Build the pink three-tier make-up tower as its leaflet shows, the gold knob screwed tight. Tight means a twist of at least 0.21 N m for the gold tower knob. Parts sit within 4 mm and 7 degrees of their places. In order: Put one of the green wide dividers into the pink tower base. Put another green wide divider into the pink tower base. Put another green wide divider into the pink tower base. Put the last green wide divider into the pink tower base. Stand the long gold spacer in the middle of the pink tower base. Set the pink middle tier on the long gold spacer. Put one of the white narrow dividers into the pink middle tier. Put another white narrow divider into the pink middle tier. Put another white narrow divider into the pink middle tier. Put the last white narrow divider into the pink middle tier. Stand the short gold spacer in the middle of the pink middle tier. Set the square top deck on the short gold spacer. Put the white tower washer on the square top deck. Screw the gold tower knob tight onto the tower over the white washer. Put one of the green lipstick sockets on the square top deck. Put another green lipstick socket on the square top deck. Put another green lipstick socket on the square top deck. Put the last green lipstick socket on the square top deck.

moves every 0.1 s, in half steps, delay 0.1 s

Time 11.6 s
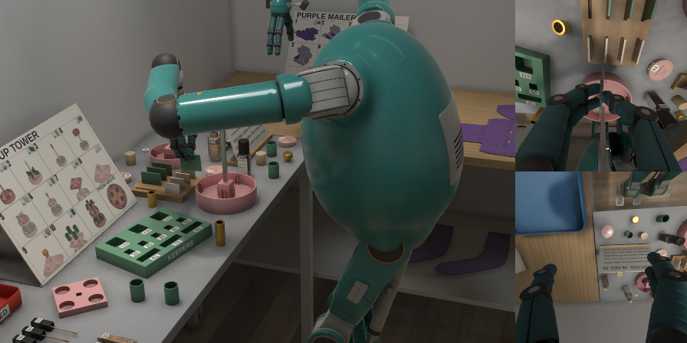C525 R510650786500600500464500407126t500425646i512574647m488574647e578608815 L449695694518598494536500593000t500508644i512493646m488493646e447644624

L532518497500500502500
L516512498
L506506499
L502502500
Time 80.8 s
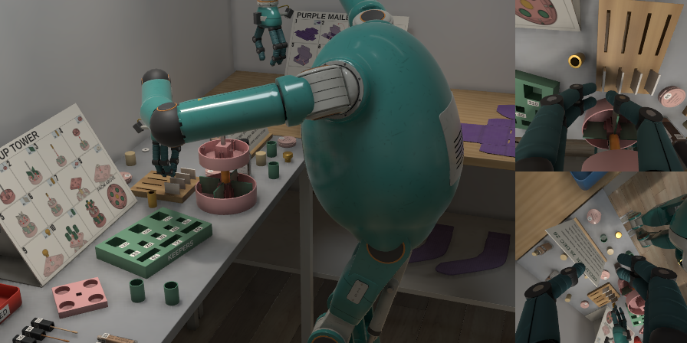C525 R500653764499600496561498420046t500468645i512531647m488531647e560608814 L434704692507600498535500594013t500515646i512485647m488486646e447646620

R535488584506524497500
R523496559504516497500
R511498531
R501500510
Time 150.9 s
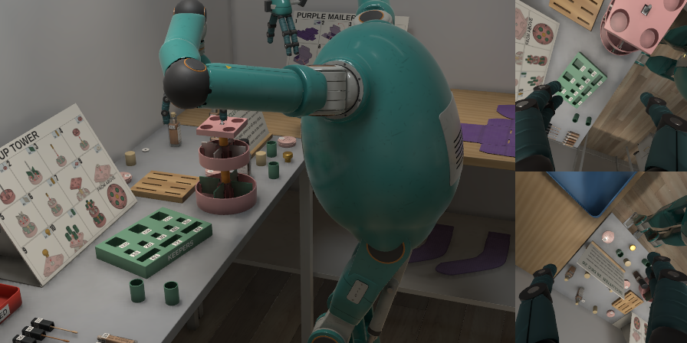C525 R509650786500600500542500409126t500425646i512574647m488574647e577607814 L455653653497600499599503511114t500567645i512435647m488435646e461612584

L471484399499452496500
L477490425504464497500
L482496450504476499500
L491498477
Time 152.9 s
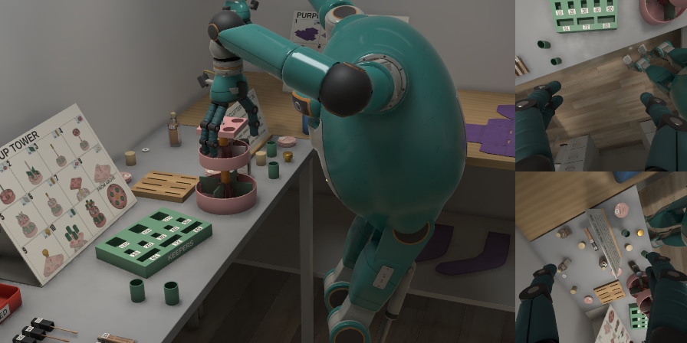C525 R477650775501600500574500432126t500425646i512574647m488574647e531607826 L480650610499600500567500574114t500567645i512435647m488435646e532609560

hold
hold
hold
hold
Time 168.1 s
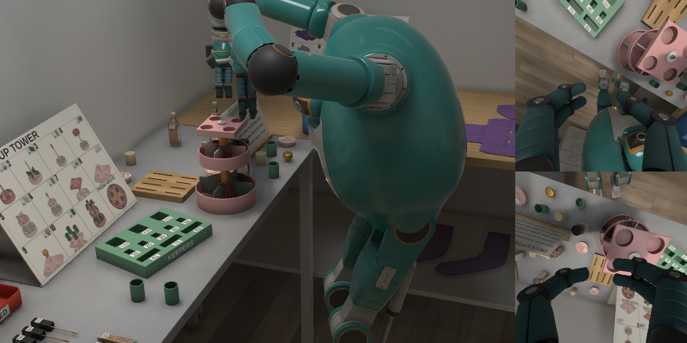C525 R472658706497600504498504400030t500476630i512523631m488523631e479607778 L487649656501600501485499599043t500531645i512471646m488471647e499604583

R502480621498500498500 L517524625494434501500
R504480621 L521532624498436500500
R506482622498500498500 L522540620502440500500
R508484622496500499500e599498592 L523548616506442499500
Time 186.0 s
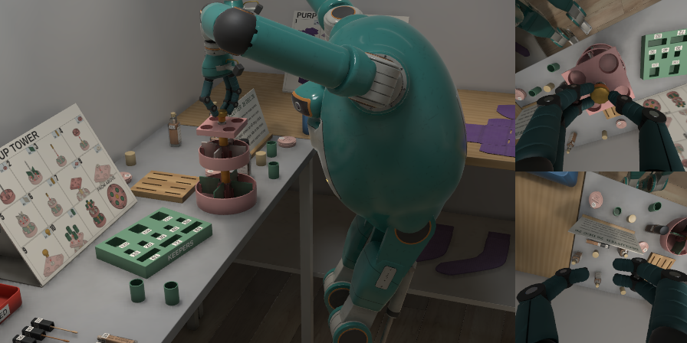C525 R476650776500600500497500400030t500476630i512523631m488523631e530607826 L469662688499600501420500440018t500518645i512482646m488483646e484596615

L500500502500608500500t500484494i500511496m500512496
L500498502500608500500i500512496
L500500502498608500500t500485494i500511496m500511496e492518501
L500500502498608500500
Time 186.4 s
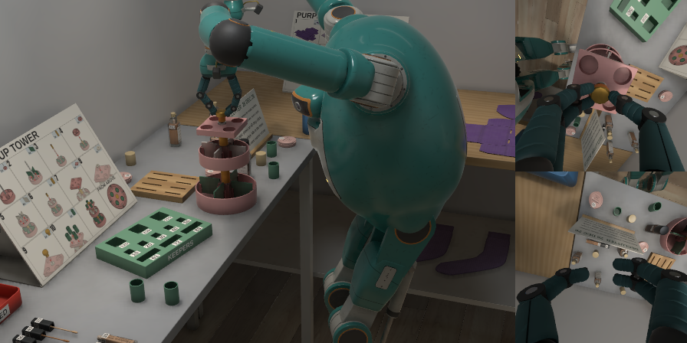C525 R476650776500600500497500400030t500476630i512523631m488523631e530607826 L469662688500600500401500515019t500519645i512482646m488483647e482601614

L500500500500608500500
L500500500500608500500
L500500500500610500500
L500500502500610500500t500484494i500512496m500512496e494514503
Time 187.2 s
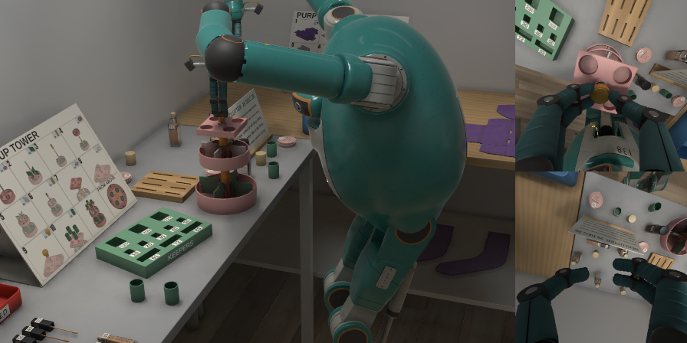C525 R476650776500600500497500400030t500476630i512523631m488523631e529608826 L470662688500600500517500599019t500519645i512482646m488483647e479610614

L500500500500610500500t500479491i500516494
L500500500500608500500
L498500500500608500500e498512502
L498500500500608500500
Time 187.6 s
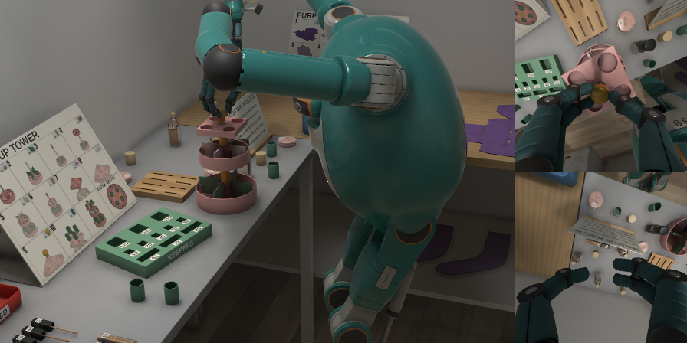C525 R476650776500600500497500400030t500476630i512523631m488523631e529608826 L470662688500600500583500556018t500518645i512482646m488483647e478614615

L498500500500610500500
L500500500500610500500
L498500502500608500500
L498500502500608500500
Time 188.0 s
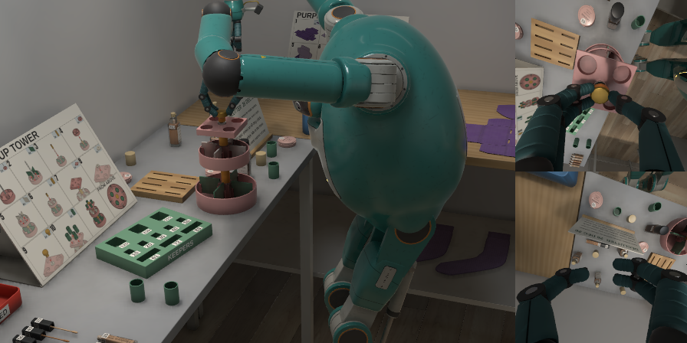C525 R476650776500600500497500400030t500476630i512523631m488523631e530607826 L470662688499600500598501480018t500518645i512483646m488483647e477617615

L498500502500608500500
L498500502500608500500
L500500502500582500500
L500500502500540500500
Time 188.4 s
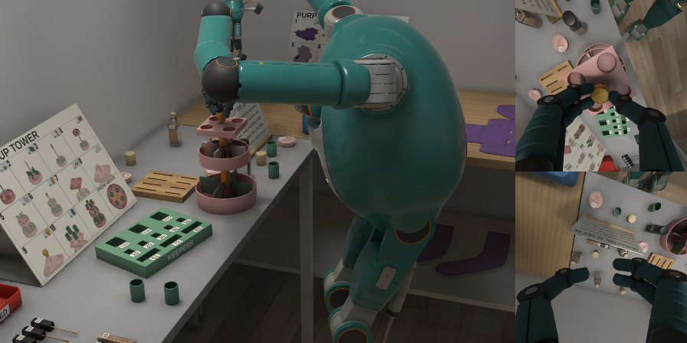C525 R476650776500600500497500400030t500476630i512523631m488523631e530607826 L470662688499600500563501422018t500518645i512483646m488483647e477621615

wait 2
Lt500480491i500515494m500515494
Lt500490497i500507498m500507498
Lt500501500i500499500m500499500
Lt500502500i500498500m500498500
L500500502t500502500i500497500m500497500
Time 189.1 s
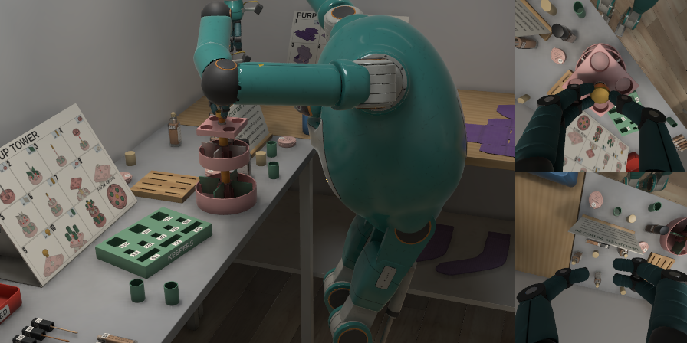C525 R476650776500600500497500400030t500476630i512523631m488523631e530607826 L470662688499600500539501408019t500519646i512482646m488483647e476622615

Lt500502500i500497500m500497500
Li500498500
Lt500501499
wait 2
Lm500499500
L502500500500472500500
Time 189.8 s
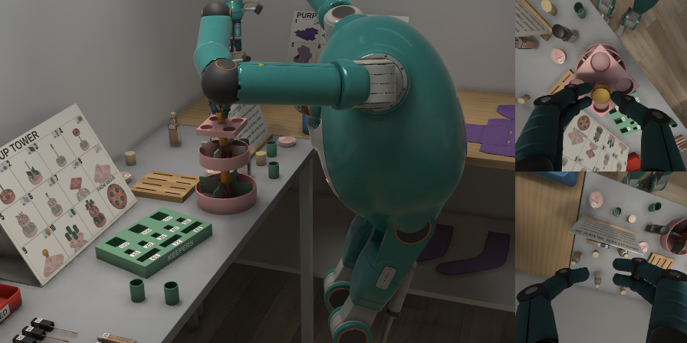C525 R476650776500600500497500400030t500476630i512523631m488523631e530607826 L470662688499600500539501408027t500523645i512479646m488479647e476622615

L502500500500428500500e503484495
L500500500500400500500i500499500
L500498500500394500500
L500500500500392500500
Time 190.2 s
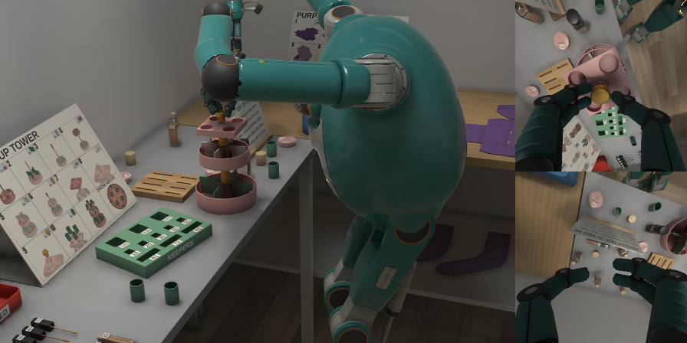C525 R476650776500600500497500400030t500476630i512523631m488523631e530607826 L470662688499600500574501433027t500523645i512479646m488478647e477619615

L500500500500392502500
L500500502500392502500
L500500502502392500500e504478497
L500500502502390500500
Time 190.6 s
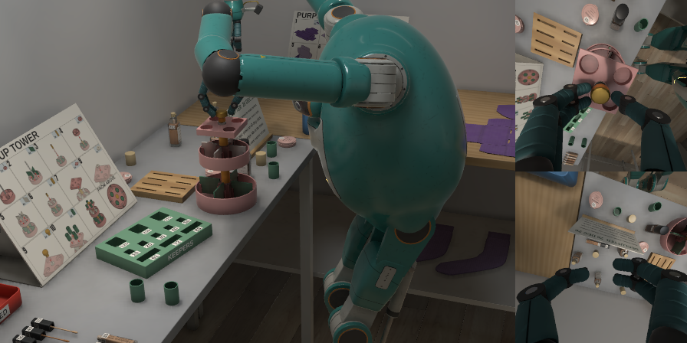C525 R476650776500600500497500400030t500476630i512523631m488523631e530607826 L470662688499600499600501506028t500523645i512478646m488478647e477616615

L500500500500390500500
L498498500500392500500
L498500500500392500500
L498500500500392500500
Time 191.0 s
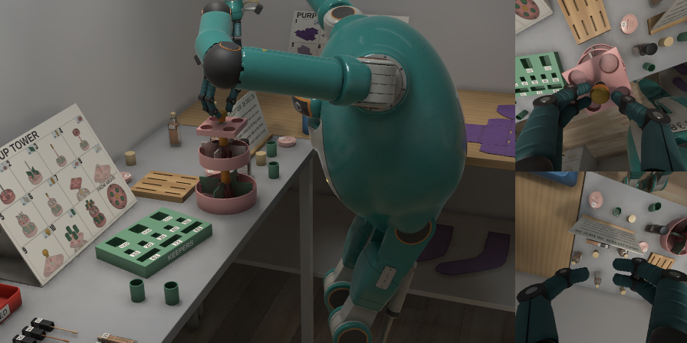C525 R476650776500600500497500400030t500476630i512523631m488523631e530607826 L470662688500600500565501576028t500523645i512478646m488478647e478612615

L498500500500392502500
L498500500500390502500e508476499
L500500500500390500500
L500498500502392500500
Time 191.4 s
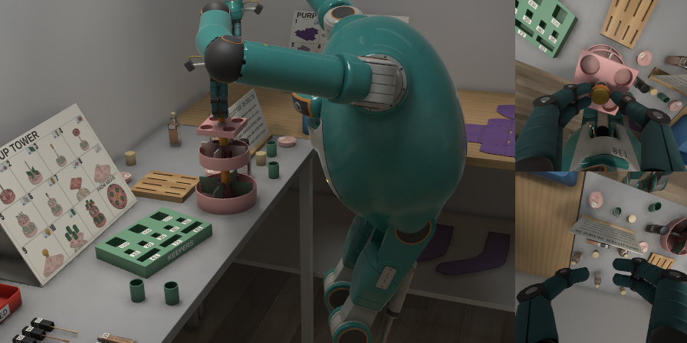C525 R476650776500600500497500400030t500476630i512523631m488523631e529607826 L470662688499600499491501600028t500523645i512478646m488478647e479609615

L500502498502392500500
L498500498500392500500
L498500498500392500500e508474501
L500500498500392500500
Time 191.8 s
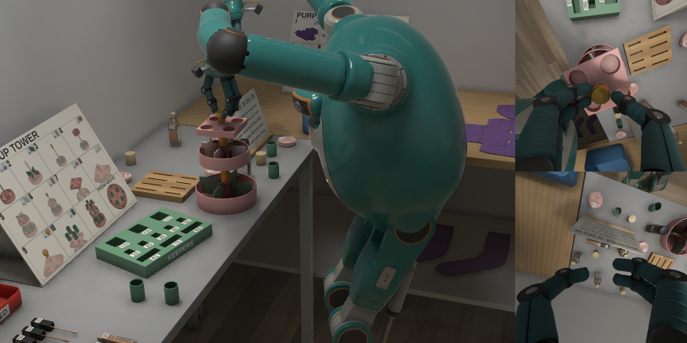C525 R476650776500600500497500400030t500476630i512523631m488523631e529607826 L469662688500600500422500563028t500523645i512478646m488478647e480605614

L500500500500390500500
L500498500500392500500
L500500498500392500500
L502500498500390500500
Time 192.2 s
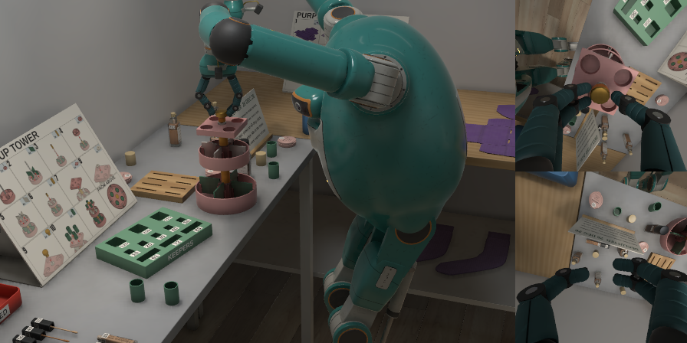C525 R476650776500600500497500400030t500476630i512523631m488523631e530608826 L469662688500600500400500498028t500523645i512478646m488478647e482600614

L502500500500392502500e513470504
L500500498500392502500
L502500498500392500500
L502500500502420500500
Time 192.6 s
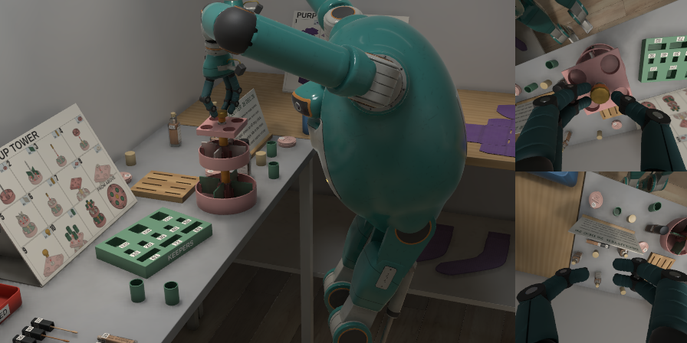C525 R476650776500600500497500400030t500476630i512523631m488523631e530607826 L469662688499600500439500421028t500523645i512478646m488478647e485594615

L500500500500462500500
hold
hold
Lm500502499
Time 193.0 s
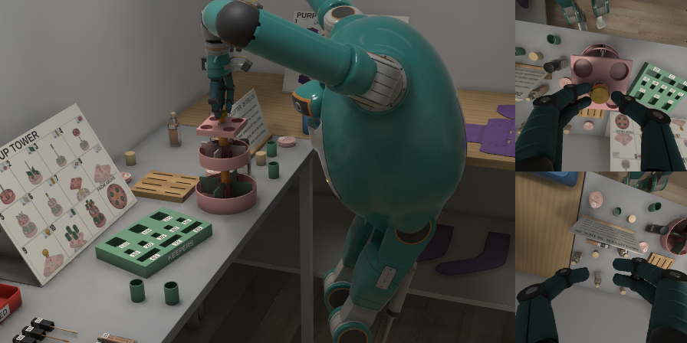C525 R476650776500600500497500400030t500476630i512523631m488523631e529608826 L470662688499600500472500404028t500523645i512478646m488478647e486592616

Lt500496500i500504500m500506499
Lt500496501
Li500504500m500504500
Li500505500m500499500
Lt500495498i500504499m500504499
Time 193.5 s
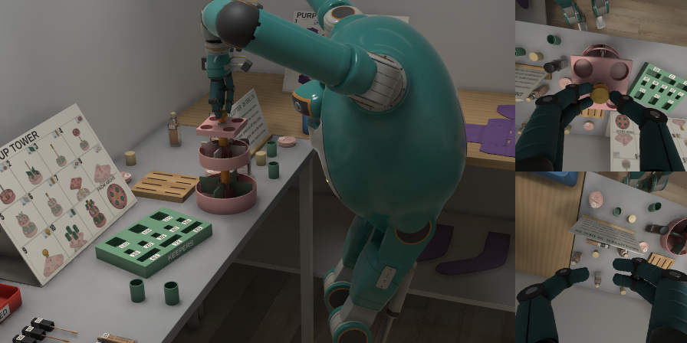C525 R476650776500600500497500400030t500476630i512523631m488523631e529607826 L470662688499600500472500404022t500520646i512481647m488481647e486592616

Lt500487495i500509497m500510497
Lt500485494i500511496m500513496
hold
L500500500500528500500t500486494i500512496m500513496
L500500500500570500500
L498500500500598500500m500512496
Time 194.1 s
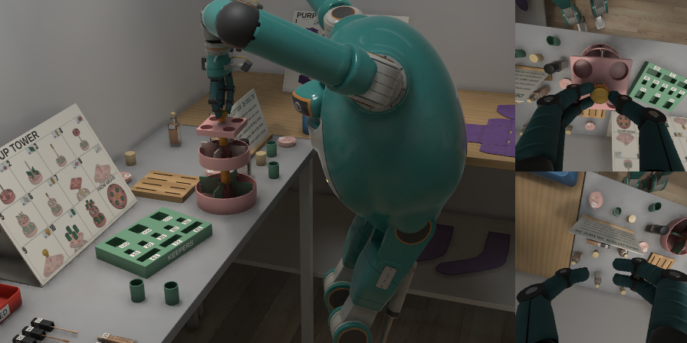C525 R476650776500600500497500400030t500476630i512523631m488523631e529607826 L470662688499600500465500406019t500518645i512482646m488483646e485593615

L498500500500608500500i500511496
L500500502500610500500e492520499
L500500502498608500500
L500500502498608500500
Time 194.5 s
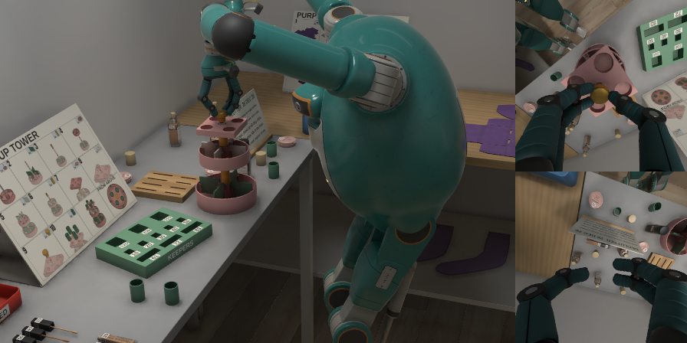C525 R476650776500600500497500400030t500476630i512523631m488523631e530607826 L469662688500600501410500456019t500518645i512482646m488483646e483598614

L500500500500608498500
L500500500500608500500
L500500502500610500500
L500500502500610500500
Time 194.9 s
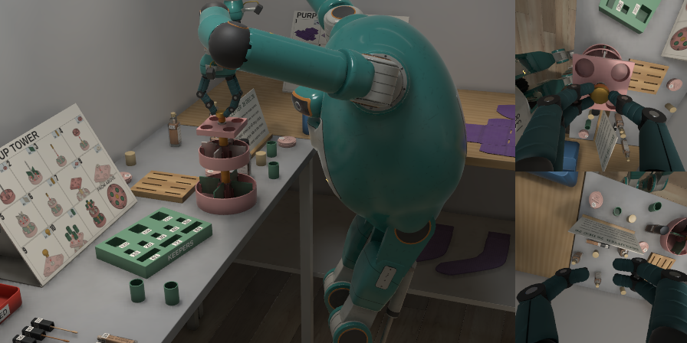C525 R476650776500600500497500400030t500476630i512523631m488523631e530607826 L469662688500600500406500533019t500518645i512482646m488483646e481603614

L500500500500608500500
L502500500500608500500e496512501
L502500500498608500500
L500500500498610500500
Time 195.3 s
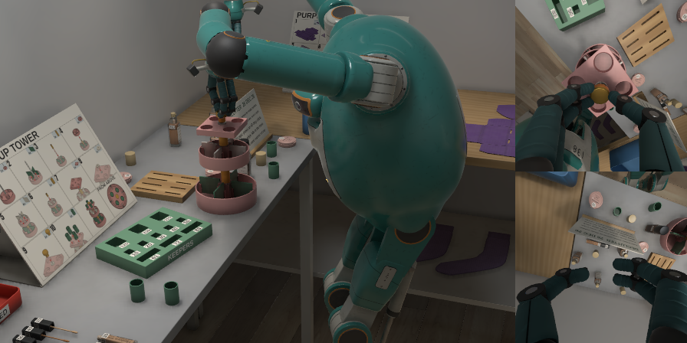C525 R476650776500600500497500400030t500476630i512523631m488523631e530607826 L470662688500600500459500591019t500518645i512482646m488483646e480607614

L500500500500610500500
L500500500500608500500
L500500500500608500500
L500500500500610500500
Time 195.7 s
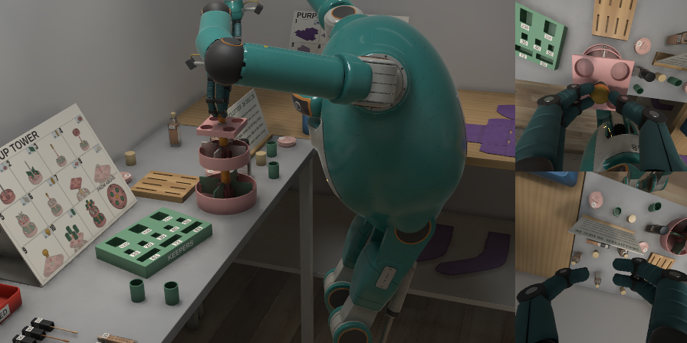C525 R476650776500600500497500400030t500476630i512523631m488523631e530607826 L470662688499600499536501593019t500518645i512482646m488483646e479611615

L500500500500610500500t500483493i500512496m500514495
L500500500500608500500t500481492i500514495m500515494
L500500500500608500500t500479491i500515494m500517493e498510498
L500500500500610500500
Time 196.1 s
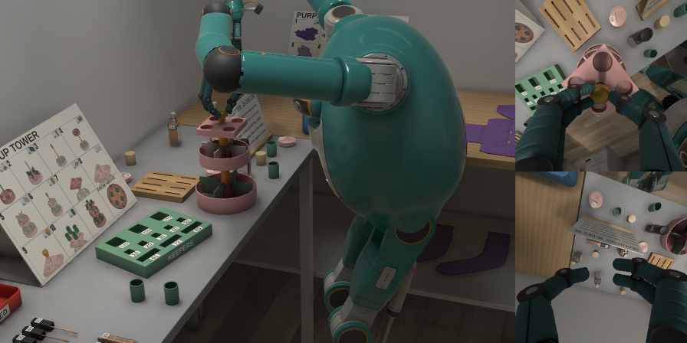C525 R476650776500600500497500400030t500476630i512523631m488523631e530607826 L470662688499600500592501539018t500518645i512483646m488483646e478615615

L500500500500608500500
L500500500498610500500
L498500500498608500500t500486495i500510497m500512496
L498500500500610498500t500484493i500512496m500513495
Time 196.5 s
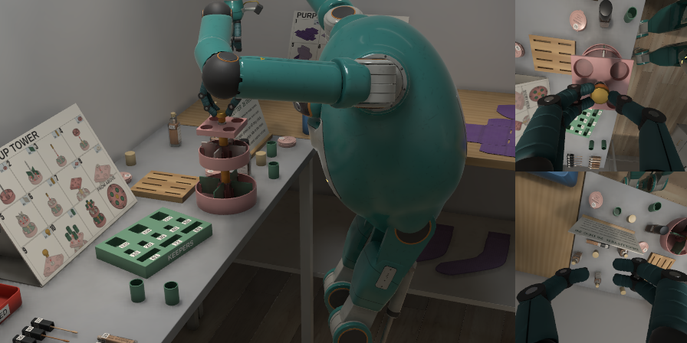C525 R476650776500600500497500400030t500476630i512523631m488523631e530607826 L470662688499600500592501461018t500518645i512483646m488483646e477618615

L498500500500610498500t500485494i500510497m500512496
L500500500500580500500t500483493i500512496m500513495
L500500500500538500500t500485494i500510496m500511496
hold
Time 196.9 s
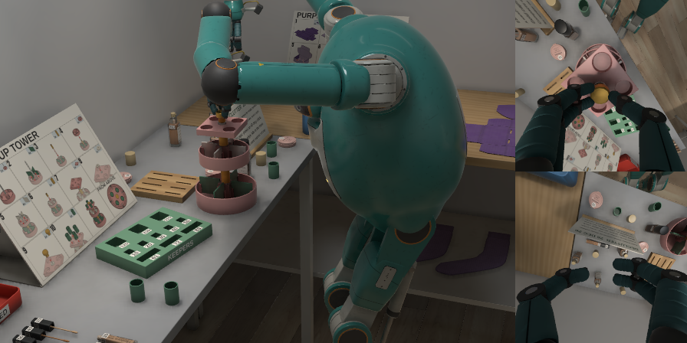C525 R476650776500600500497500400030t500476630i512523631m488523631e530607826 L470662688499600500543501410018t500519645i512483646m488483646e476622615

hold
Lt500486494
Lt500493498i500505499m500505499
Lt500501500i500500501m500499500
Lt500502500i500498500m500498500
Lt500503500i500497500m500497500
hold
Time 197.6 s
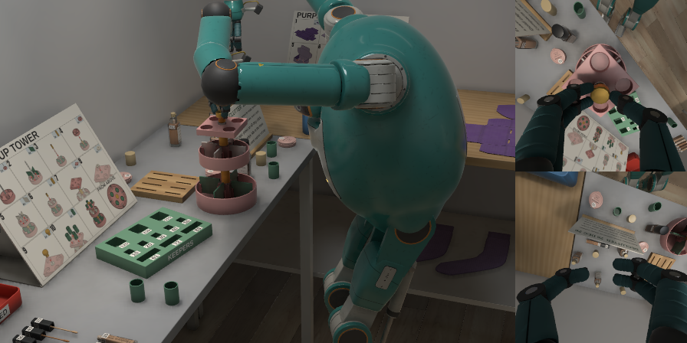C525 R476650776500600500497500400030t500476630i512523631m488523631e530607826 L470662688499600500539501408023t500521645i512481647m488481647e476622615

hold
Lm500498500
Li500499500
Lt500501500
hold
L500500500500472500500
L500500500500430500500
L500500502500402500500e504480497
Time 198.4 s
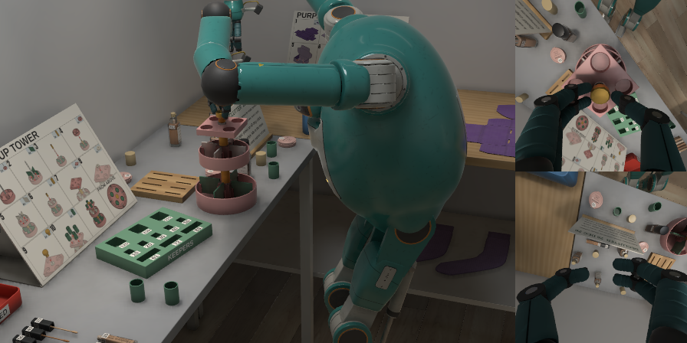C525 R476650776500600500497500400030t500476630i512523631m488523631e530607826 L470663688499600500546501411027t500523645i512479647m488478647e476622615

L500500502500392502500
L500498500500390502500
L502500500502392500500
L500500500502392500500
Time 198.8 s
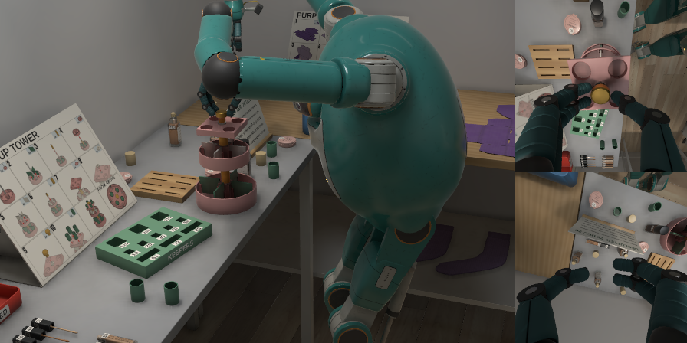C525 R476650776500600500497500400030t500476630i512523631m488523631e530607826 L470662688499600500594501467028t500523645i512479647m488478647e477618615

L500500502500392500500
L500500502500392500500e504478501
L500500502500390500500
L498500500500390500500
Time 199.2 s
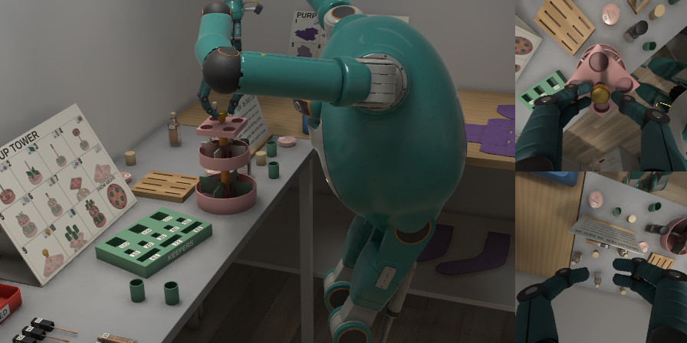C525 R476650776500600500497500400030t500476630i512523631m488523631e530607826 L470663688499600500590501544028t500523645i512479647m488478647e478615615

L498500500500392500500
L498500500500392500500
L498500500500392502500
L498498500500390502500e508476497
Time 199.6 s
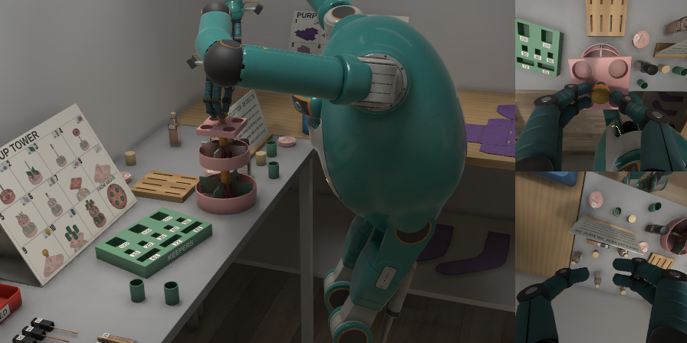C525 R476650776500600500497500400030t500476630i512523631m488523631e530607826 L470663688500600499531501595028t500523645i512479647m488478647e478611615

L500500498502390500500
L500500500502392500500
L500502500500392500500
L498500498500392500500
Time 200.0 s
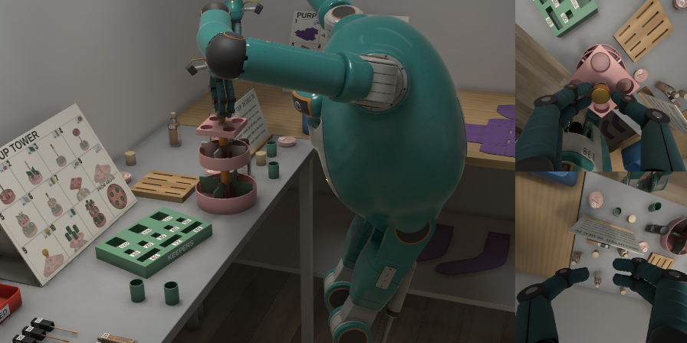C525 R476650776500600500497500400030t500476630i512523631m488523631e530607826 L470663688500600500453500588028t500523645i512479647m488478647e480607614

L498498498500392500500e508474499
L500500498500392500500
L500500500500392500500
L500498500500390500500
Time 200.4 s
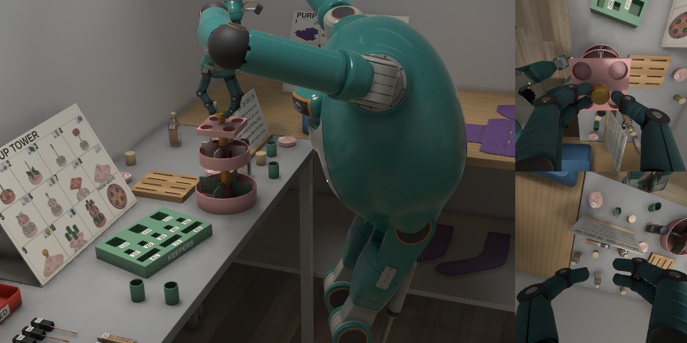C525 R476651776500600500497500400030t500476630i512523631m488523631e529608826 L469663688500600500404500528028t500523645i512479647m488478647e481602614

L500500498500390500500
L500500498500392502500e512472502
L502500500500392502500
L502498500500392500500
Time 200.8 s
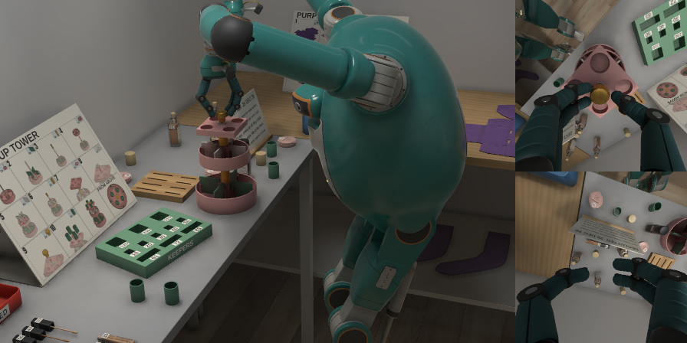C525 R476650776500600500497500400030t500476630i512523631m488523631e529607826 L469663688500600500413500451028t500523645i512479647m488478647e483598614

L502502498500392500500
L500500498500418500500
L500498500500462500500
L500500500
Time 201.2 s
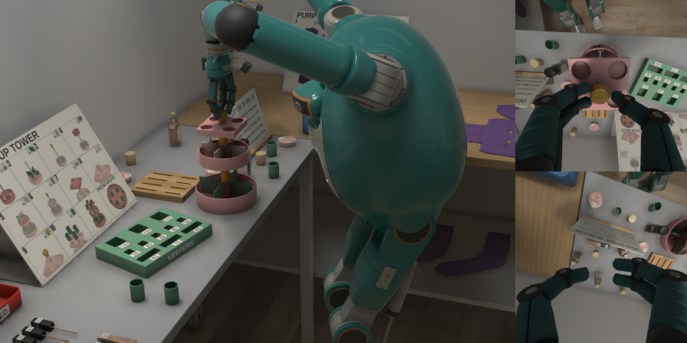C525 R476650776500600500497500400030t500476630i512523631m488523631e529607826 L470662688499600500468500405028t500523645i512479647m488478647e485593615

hold
Lt500499500i500501500m500501500
Lt500495500i500505500m500505500
hold
Lt500495500i500505500m500505500
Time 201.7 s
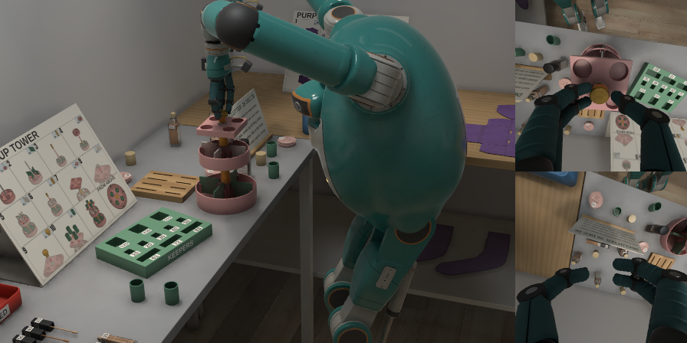C525 R476650776500600500497500400030t500476630i512523631m488523631e530607826 L470662688499600500471500404026t500522645i512479647m488479647e485593615

Lt500499500i500502500m500501500
Lt500491496i500508497m500507497
Lt500483493i500514495m500513495
Lt500479490i500518493m500517493
Li500517493
L500500500500528500500t500480491i500517493m500517494
L500500500500570500500
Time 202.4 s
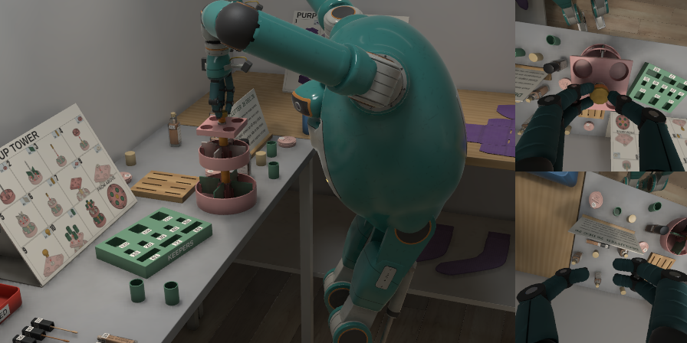C525 R476650776500600500497500400030t500476630i512523631m488523631e530607826 L470663688499600500471500404018t500518645i512482647m488482646e485593615

L498500500500598500500
L500500500500608500500e491520497
L500500502500608500500
L500500502500608500500
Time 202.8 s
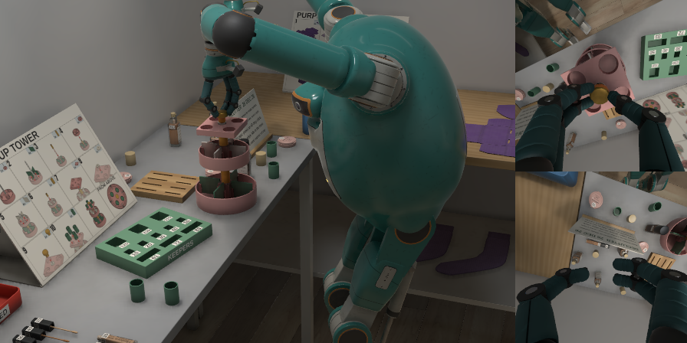C525 R476650776500600500497500400030t500476630i512523631m488523631e530607826 L469663688499600501420500440018t500518645i512483647m488483646e484597614

L500500502500610500500
L500500502498610500500
L500500502498610500500
L502500500500608500500
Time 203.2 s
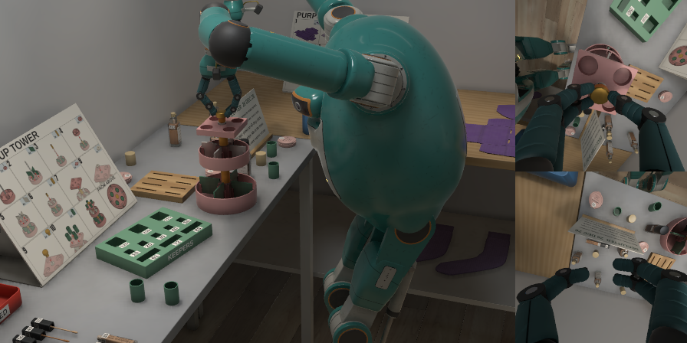C525 R476650776500600500497500400030t500476630i512523631m488523631e530607826 L469663688500600501400500505018t500518645i512483646m488483646e481602614

L502500500500608500500
L502500500498610500500e494514503
L502500500498610500500
L502500500500608500500
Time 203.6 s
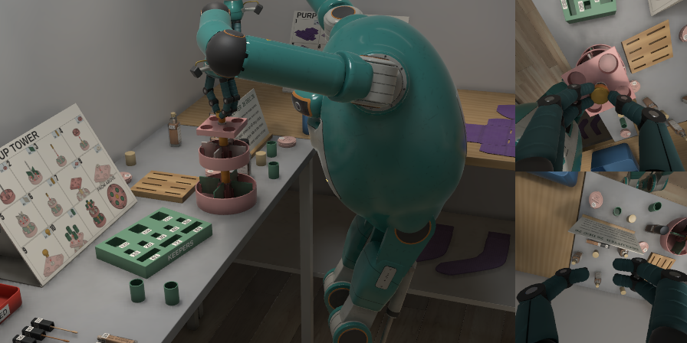C525 R476650776500600500497500400030t500476630i512523631m488523631e530607826 L469663688500600500442500581018t500518645i512483646m488483646e480607614

L502500500500608498500
L502500498500608498500
L502500498500610500500
L502500498500610500500e498512500
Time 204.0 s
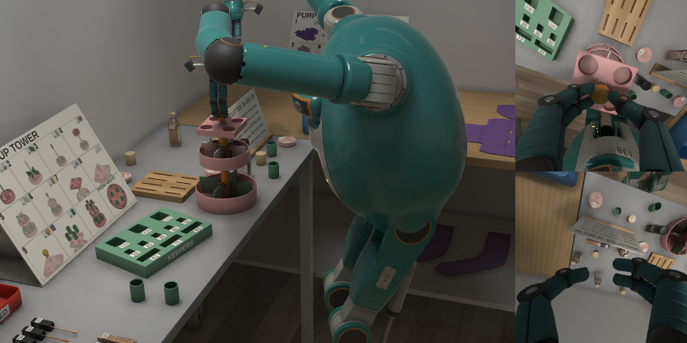C525 R476650776500600500497500400030t500476630i512523631m488523631e530607826 L470663688500600500517500598018t500518645i512483646m488483646e479611615

L500500498500608500500
L500500498500608500500
L500500498500610500500
L500500498500610500500
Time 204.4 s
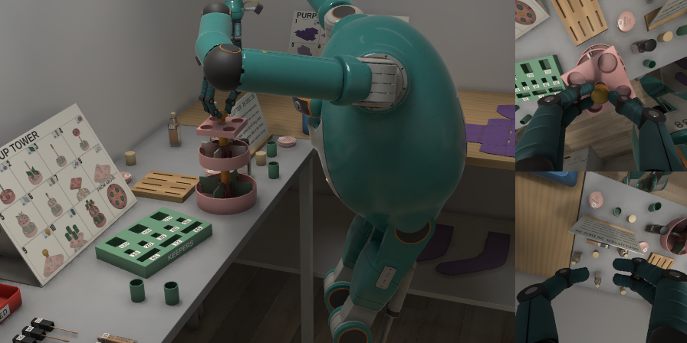C525 R476650776500600500497500400030t500476630i512523631m488523631e530607826 L470663688500600500583500556018t500518645i512483646m488483646e478614614

L500500498500608500500
L500500498500608500500
L498500500500610500500
L498498500500610500500
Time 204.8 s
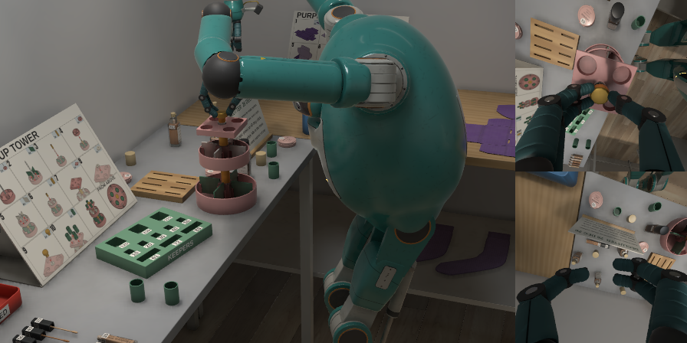C525 R476650776500600500497500400030t500476630i512523631m488523631e530607826 L470663688499600500598501480018t500518645i512483646m488483646e477618615

L498498500500608500500e498508500
L498500500500608500500
L498500500500582500500
L500498500500538500500
